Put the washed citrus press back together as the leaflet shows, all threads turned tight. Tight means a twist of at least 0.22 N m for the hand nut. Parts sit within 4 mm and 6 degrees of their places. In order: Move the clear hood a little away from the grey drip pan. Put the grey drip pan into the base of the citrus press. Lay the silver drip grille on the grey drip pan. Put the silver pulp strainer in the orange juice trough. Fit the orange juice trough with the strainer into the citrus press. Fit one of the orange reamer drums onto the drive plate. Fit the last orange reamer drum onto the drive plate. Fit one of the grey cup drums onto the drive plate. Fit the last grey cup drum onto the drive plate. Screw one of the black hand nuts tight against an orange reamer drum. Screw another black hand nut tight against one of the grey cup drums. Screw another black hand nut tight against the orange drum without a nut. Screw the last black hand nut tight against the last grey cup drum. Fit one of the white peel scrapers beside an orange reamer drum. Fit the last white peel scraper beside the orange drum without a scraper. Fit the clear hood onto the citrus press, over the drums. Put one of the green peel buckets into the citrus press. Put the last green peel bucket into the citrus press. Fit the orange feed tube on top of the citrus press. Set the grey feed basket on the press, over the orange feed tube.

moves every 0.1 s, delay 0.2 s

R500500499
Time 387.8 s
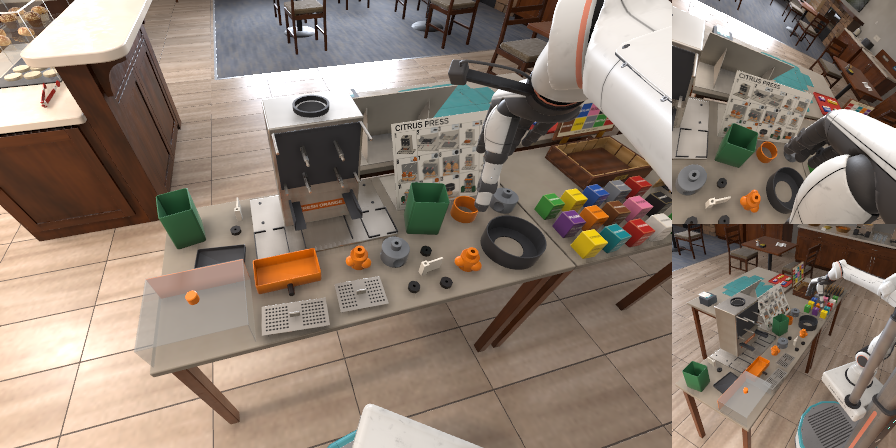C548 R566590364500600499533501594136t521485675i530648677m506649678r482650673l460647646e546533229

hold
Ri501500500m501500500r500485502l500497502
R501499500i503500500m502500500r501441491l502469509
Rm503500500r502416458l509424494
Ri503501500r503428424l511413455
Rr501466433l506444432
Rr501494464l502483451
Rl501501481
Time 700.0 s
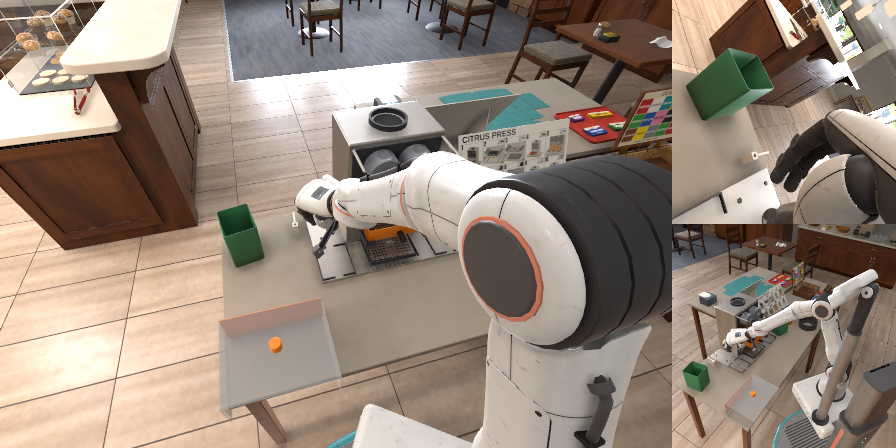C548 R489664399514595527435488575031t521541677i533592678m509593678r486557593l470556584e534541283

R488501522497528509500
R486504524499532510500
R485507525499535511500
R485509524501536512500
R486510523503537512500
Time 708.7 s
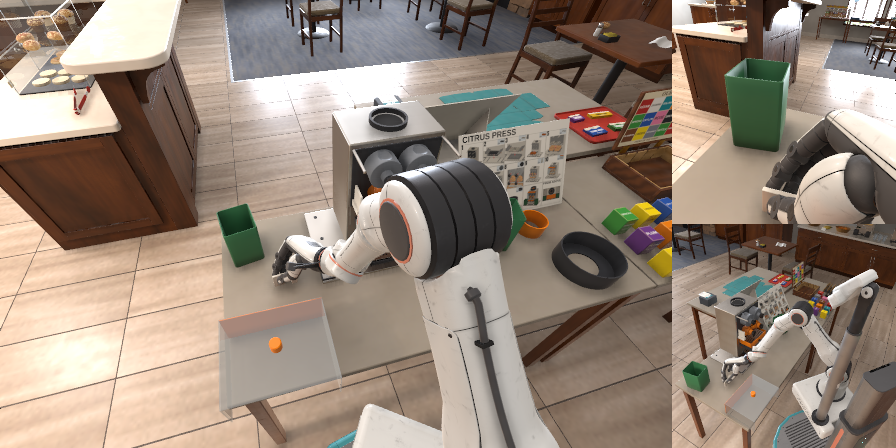C548 R461697377450586489471495596000t522556676i534577678m509577677r486561579l469559572e526557303

R500500499500500500500t500498500i500502500m500502500
Rt500498500i500502500m500502500
Rt500497500i500503500m500503500
R501498499
R501495499t500499500i500502500r500498505l501498505
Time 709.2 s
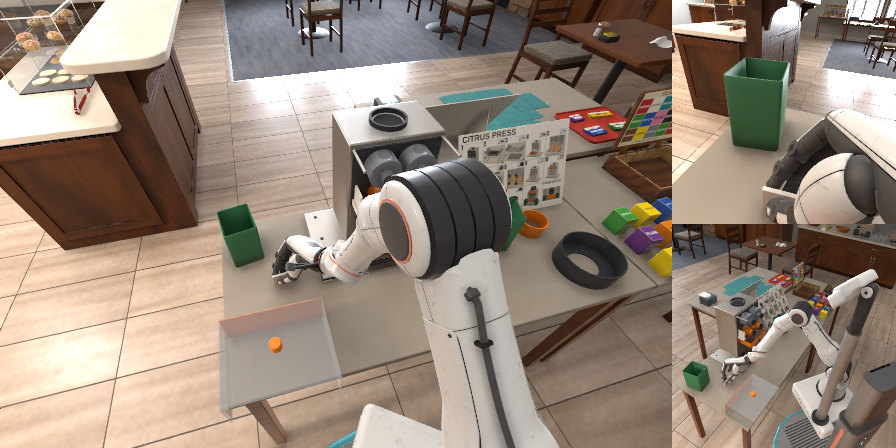C548 R461697377450586489472496596007t522552676i534580678m509581678r486561579l469559572e526557303

R501484499i500502500m500501500l500498504
R501472499t500499500r500497510l501497508
R501470499r500499506l501499505
R500475499500499500500r500500505
R500486499r500500503l500500502
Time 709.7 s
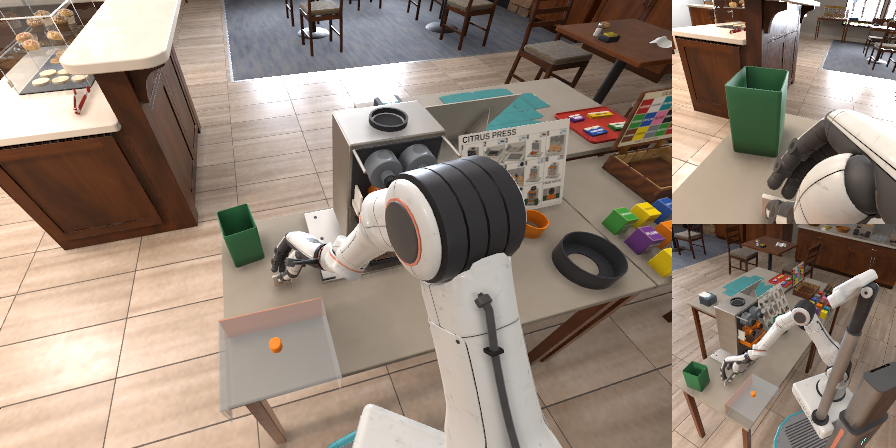C548 R462689377450586490472495596011t522550676i534583678m509583678r486558587l469556578e528552298

Rr500500503l500500502
Rr500500503l500500502
Rr500499502l501500502
R500499499500500499500t500497500i500503500m500504500r500499502l501500502
R499498499501500495500t500491500i500509500m500509500
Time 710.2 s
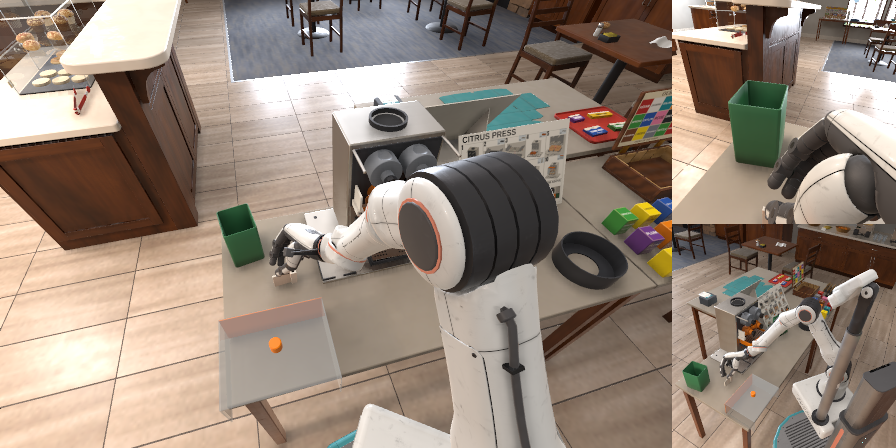C548 R461684377450586489471495596012t522550676i534583678m509583678r486558592l469556582e529550296

R497497498502499491500t500491500i500509500m500509500l500499502
R496496498503498487500l500499501
R496496498504498484500
R495495498505497481500
R494495497506497478500
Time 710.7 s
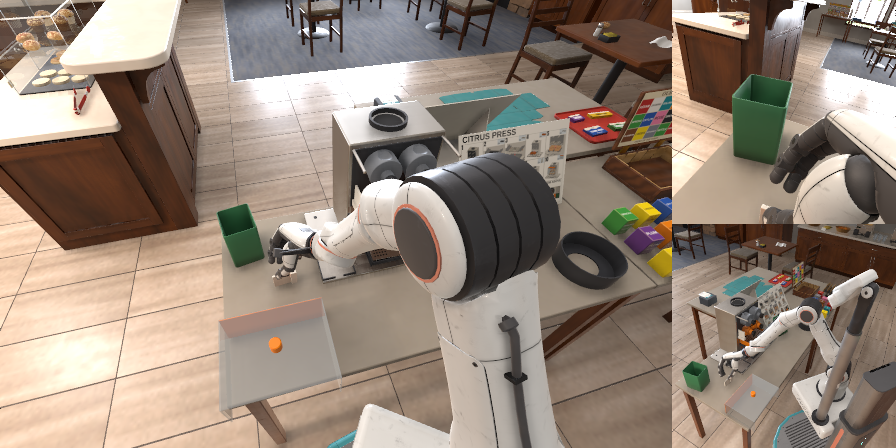C548 R461684377464593491469497595030t522541676i534592678m509592678r486557594l469555585e526548291

R494494497507498476500
R494495497508498474500
R494495498508499474500
R493496497508500475500
R494496496508500478500
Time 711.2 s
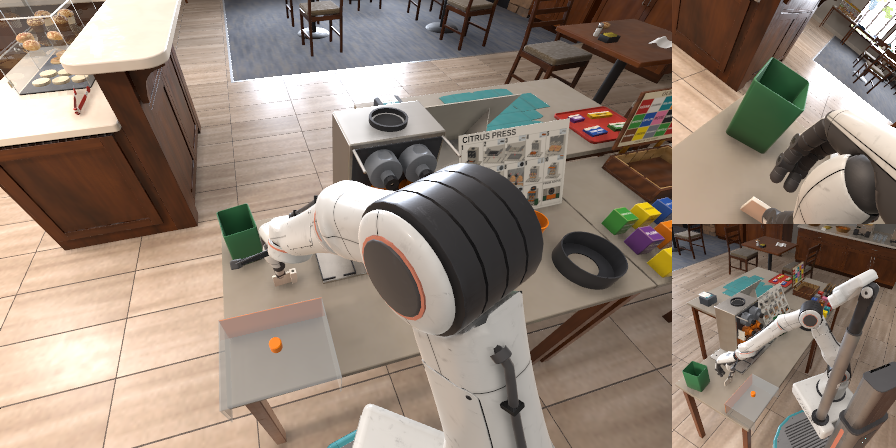C548 R460683377506600502464500593031t522540676i534592678m509593678r486557594l469555585e517547285

R495496497507500482500
R497497497506501486500
R497499498505501489500
R499499498503501494500
R500500498
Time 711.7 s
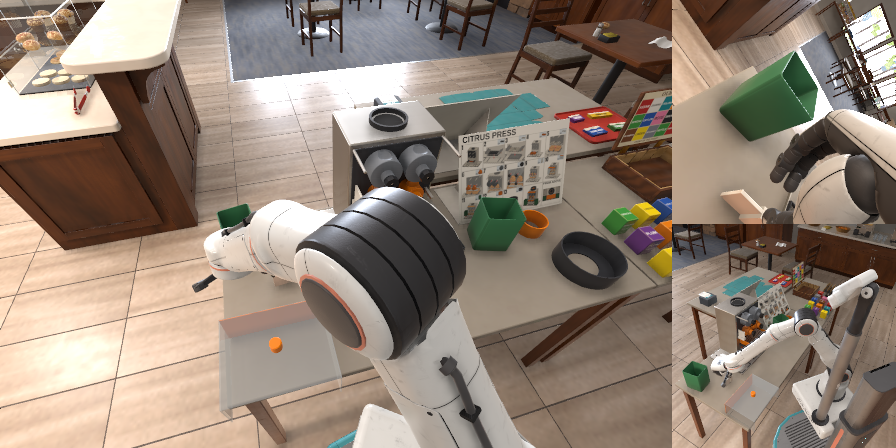C548 R460680376539591514466500594031t522540676i534592678m509593678r486557594l469555585e507552284

hold
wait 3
R501499500
R501500501
hold
hold
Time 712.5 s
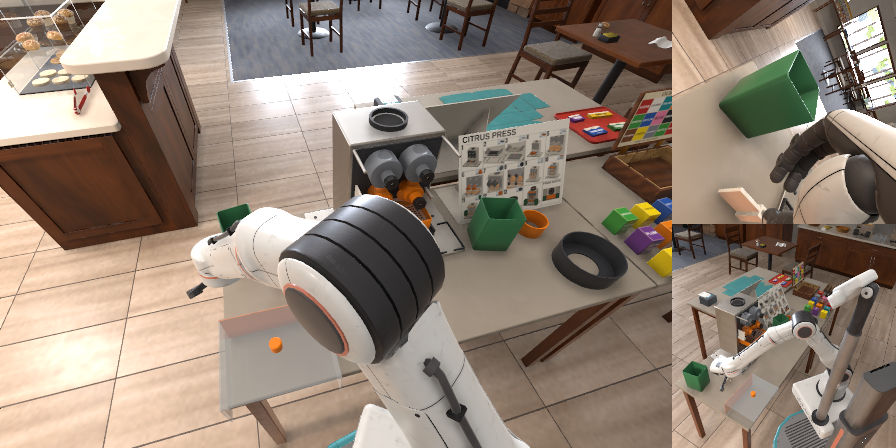C548 R460681376542589515466500594031t522540676i534592678m509593678r486557594l469555585e506553284

hold
R501510498500499499500t500505500i500495500m500495500
R502522498
R502526498i500495500m500495500
R501521499t500503500i500495500m500495500
R500517499t500503500i500495500m500495500
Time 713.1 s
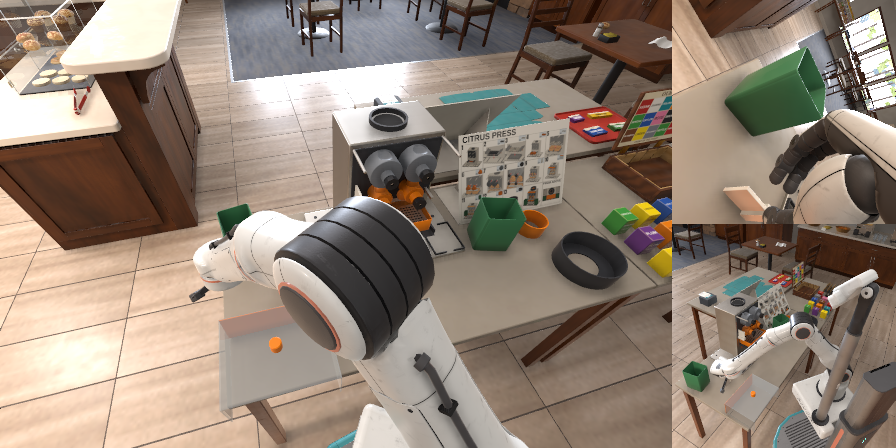C548 R460687376543589515466501594022t522545676i534588678m509588678r486557594l469555585e503556287

R500514499i500495500m500495500
R501508499t499503500i500494500m500495500
Rt499503500i500494500m500495500
R501499499t500503500i500494500m500495500
Rt500504500i500494500m500495500
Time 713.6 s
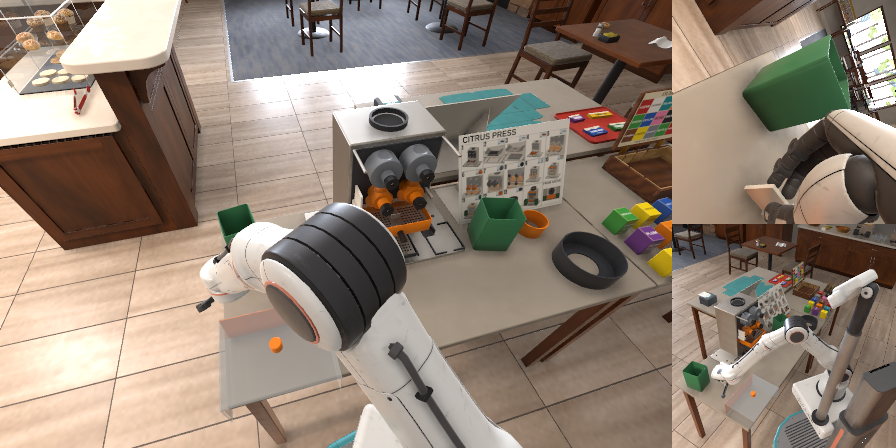C548 R460695376543589516465500594011t521549676i534581678m509581678r486557594l469555585e501559289

Rt500504500m500495500
Rt500499500i500498499m500499500
Rt501510496i498495497m499496497r500500498l501501498
Rt502521493i497490496m499492495r500500496l501501496
Rt503528489i497488495m499488493r500500496
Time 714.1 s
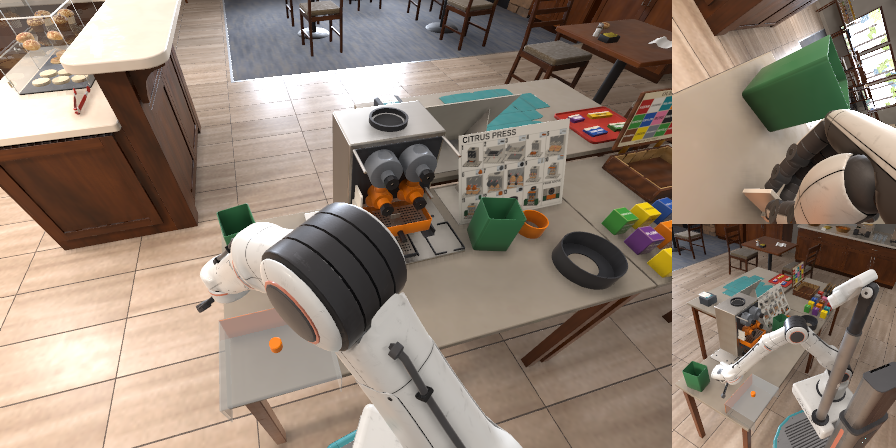C548 R460694376543589516465500594004t521550677i534575678m509576678r486557594l469555585e501559289

Rt503526490i497487495r500500496l501501496
Ri497486494m499487493r500500496l501501497
Rr500500496l501501497
Rm498487494r500501496l500501497
Rr500501496l500501497
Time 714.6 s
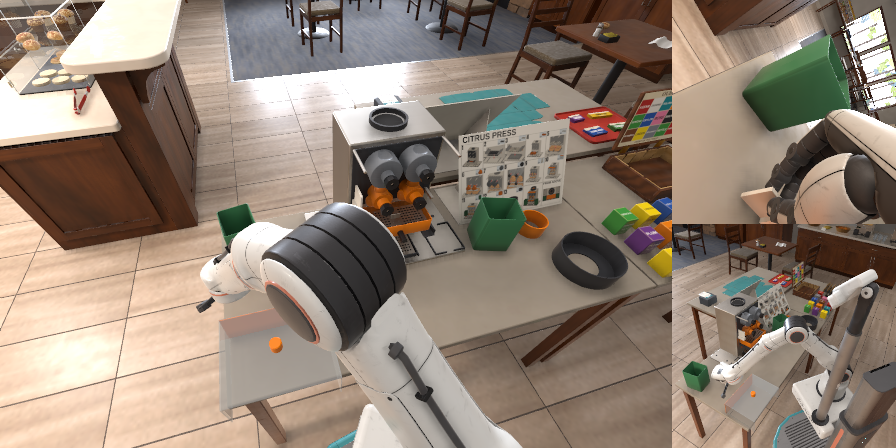C548 R460695376543589516465500594000t521554675i534574678m510575677r486557588l470557579e501559289

R501497499
R502485499r500501496l500501497
R504472499
R512464497500501501500
R523465493499503502500r499502498l500501498
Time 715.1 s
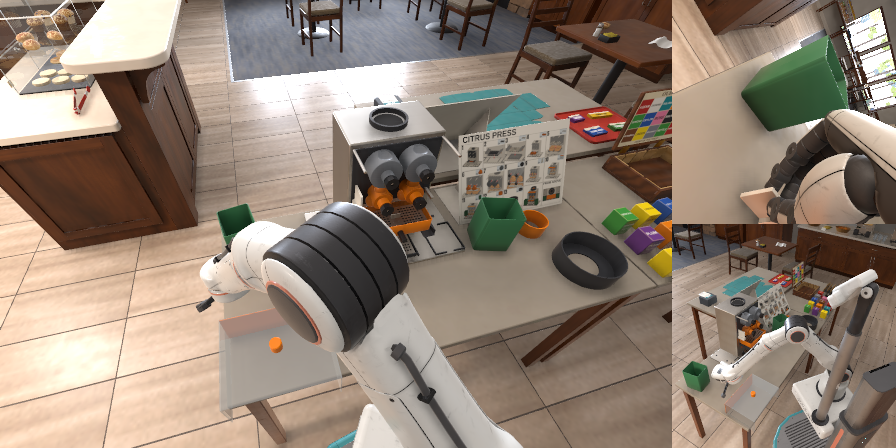C548 R460690376543589516465500594000t521554675i534574678m509575678r486558582l470559574e504556286

R536467487497506505500
R547472481494508509500
R555477477492512513500
R560481477491517517500
R562481484492521521500
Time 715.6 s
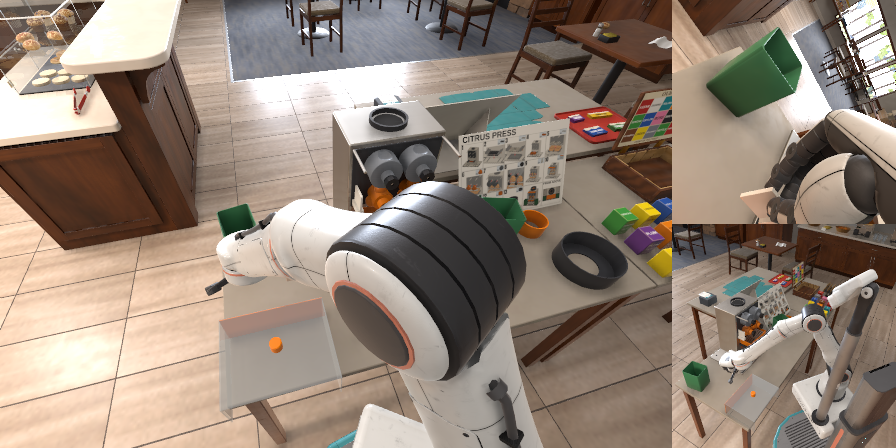C548 R477674369534594508474502597000t521554675i534574678m509575678r486560580l469560572e523540275

R562480493495524524500
R561477503499526524500
R560474511502527522500
R560471517506526521500
R560471519508526519500
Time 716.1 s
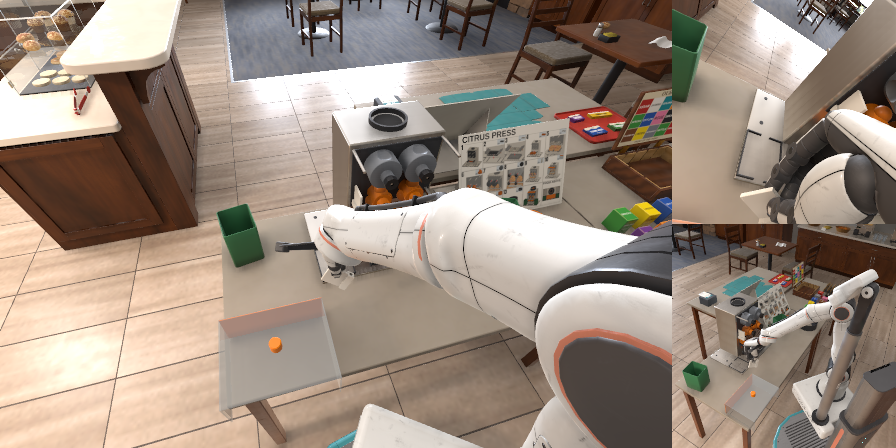C548 R507663365491599495514507599000t521554675i534574678m509575678r486560580l469560572e544532258

R561473519509526517500
R561475518510525515500
R560479516511523514500
R558482513511522513500
R559487511512524513500
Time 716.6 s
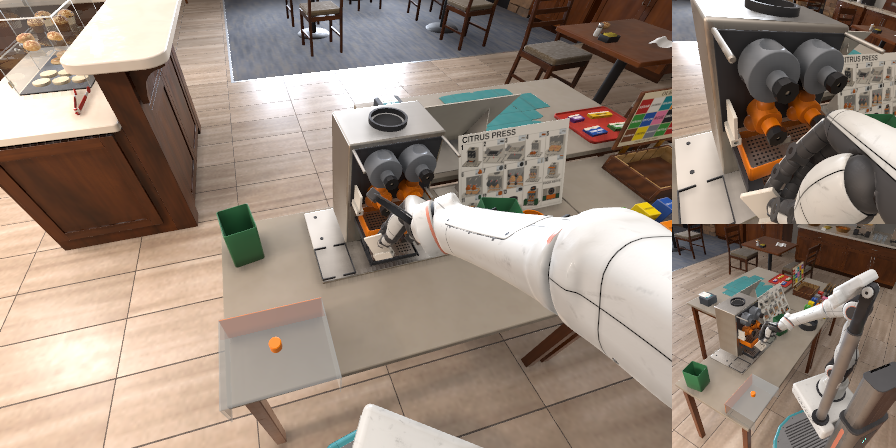C548 R539648378459587526560504580000t521554675i534574678m509575678r486560580l469560572e548532248

R560492511514525514500
R556500512515524513500
R548506513515523510500
R534509514515521507500
R524509517514518504500
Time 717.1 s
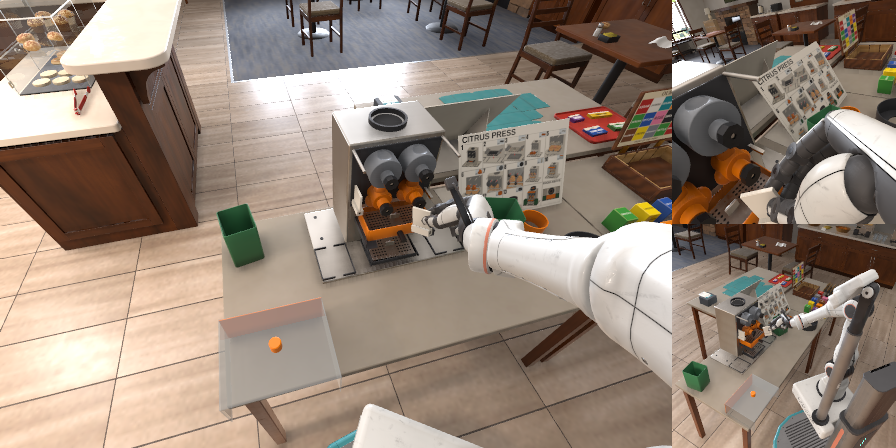C548 R564644386457567560585507553000t521554675i534574678m509575678r486560580l469560572e550532254

R513507518512514502500
R504505517510510500500t504525491m499486493r500501499
R499503515508507498500
R497504513506505498500
R498503508504503499500
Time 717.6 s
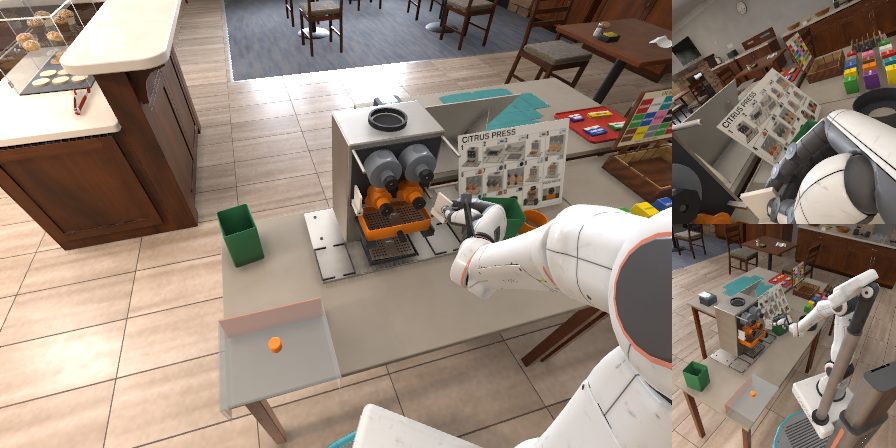C548 R574646396472549583595503530000t521554676i534574678m510575678r486560579l469560572e552536271

hold
R499499500
hold
hold
hold
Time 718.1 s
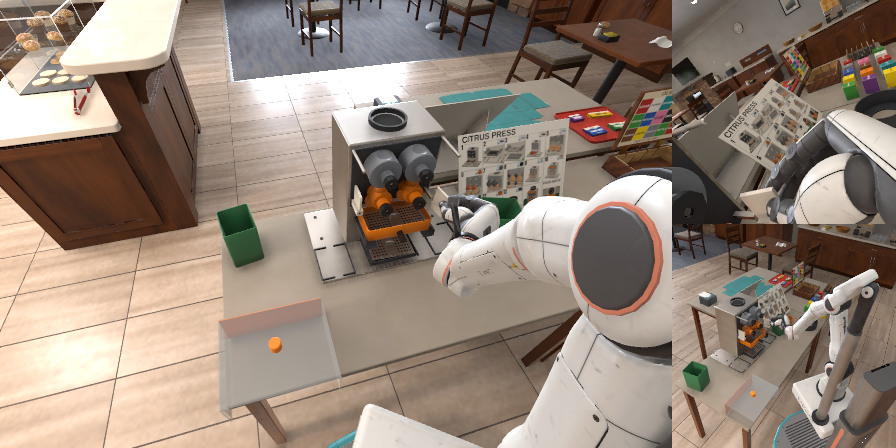C548 R574647400476545586596500527000t522554676i534574678m510575678r486561579l469560572e551537276

hold
R500499498
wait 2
R500499500500501500500
R499500501500505500500
R498500502499509499500
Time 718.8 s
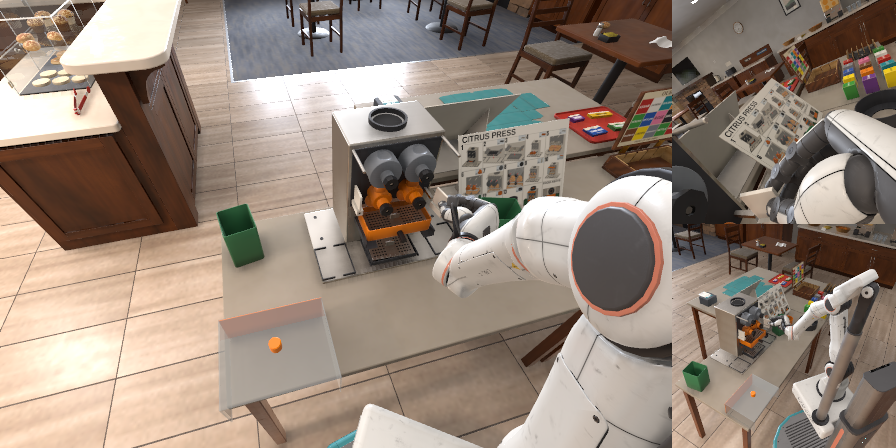C548 R574647399476546586596500527000t522554676i534574678m510575678r486561579l469560572e551537275

R496500502498512499500
R496499503498511500500
R496500505499507500500
R497500508
R498500509
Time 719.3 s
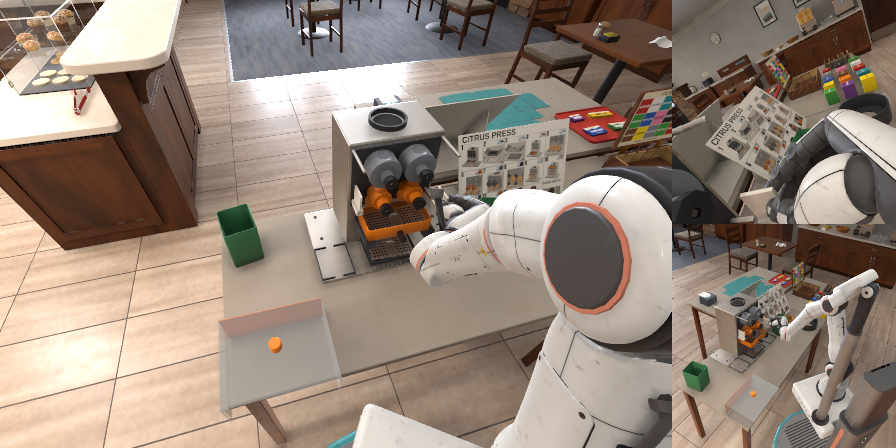C548 R573647401491548587599500510000t522554676i534574678m510575678r486561579l469560572e547538278

R498498510
R497499513
R495499516
R495499517
R496499517i496487495m497486492
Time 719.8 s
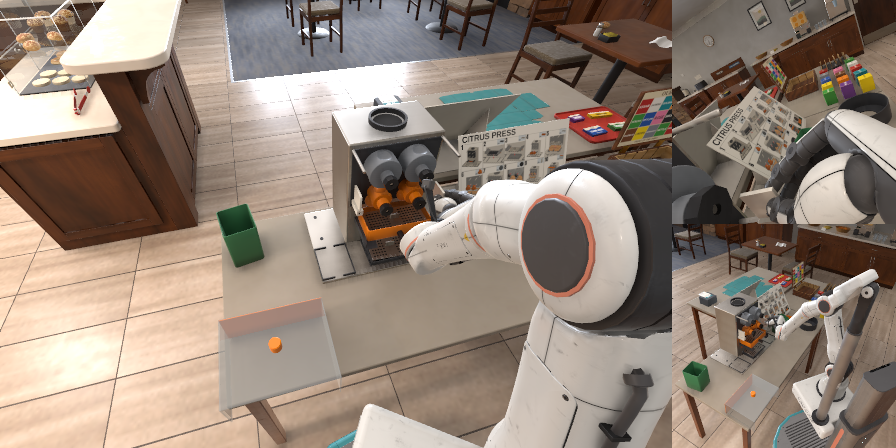C548 R571648408492548587600500509000t522554676i534574678m510575678r486561579l469560572e546540283

R496499515
R497499511
R498499505
Rt503523492m501492497
Rt503526490i496486494m501491496
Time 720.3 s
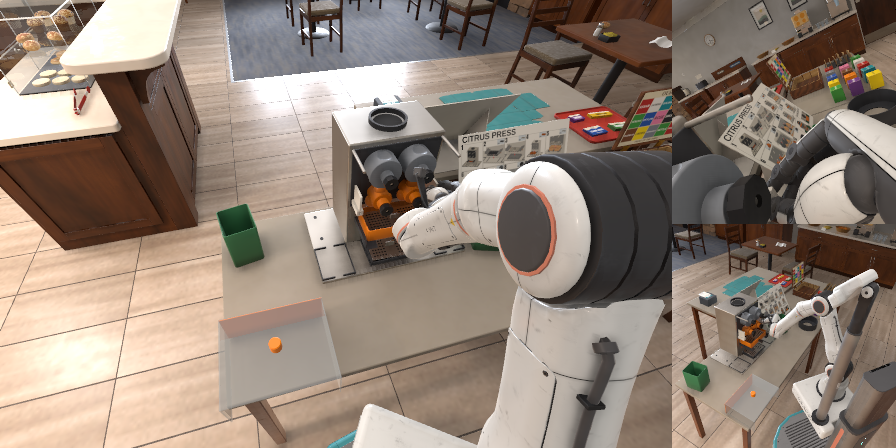C548 R569648416493548587600499509000t522554676i534574678m507572675r486561579l469560572e545542288

hold
Rt501520493i497489496m499493497
R499498502501500501500t500507498i499496499m499498499
Rt500499500i500501500m499501500
Rt500499500i500501500m500502500
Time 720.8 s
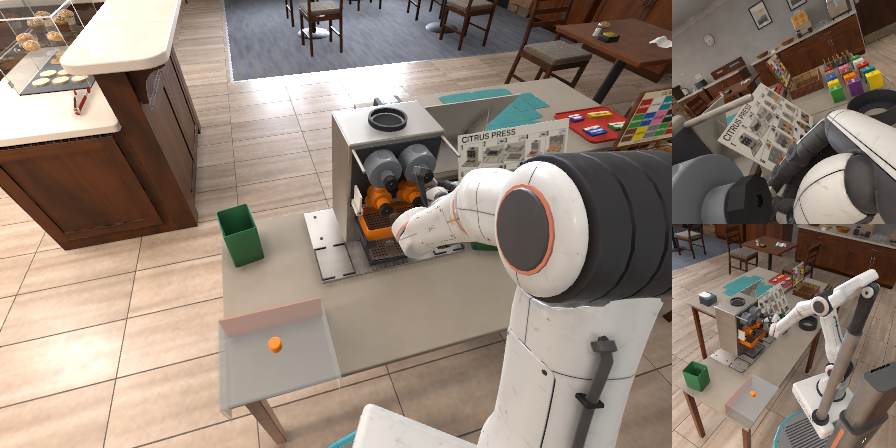C548 R569648415493549587600500509000t523553676i534574678m508572675r486561579l469560572e545542288

Rt500498500i500502500m500502501
Rt500498500i500502500m500503501
Rt500497499i500503499m500505501
Rt500498500
R500499497t501500500i500502500m501504501
R505500481t501502500m500501500
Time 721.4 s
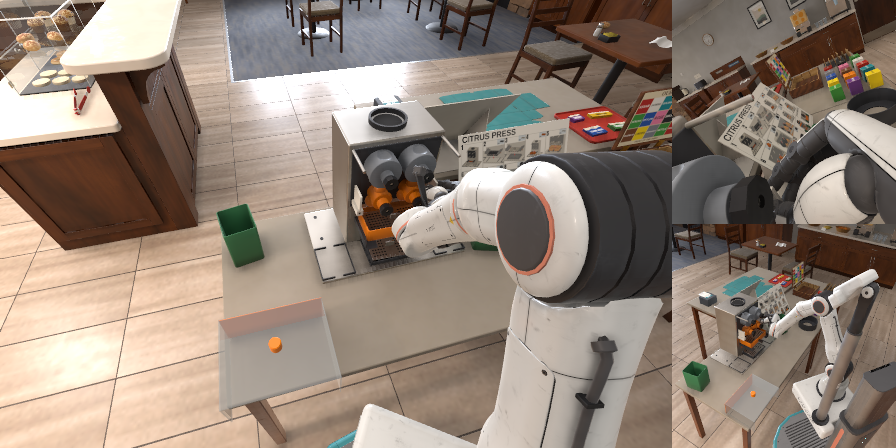C548 R569648416492548587600500509007t522549676i534578678m508576675r486561579l469560572e545542288

R509499467t500502500i500504500m500502501r500498503l501498503
R510498465500500500500t499501500m500503501r500498505l500498505
R508499472t499500501i500503500m501503502r501496507l500497508
R505500484m501503501r500498509l500499505
Rt499499500m501502501
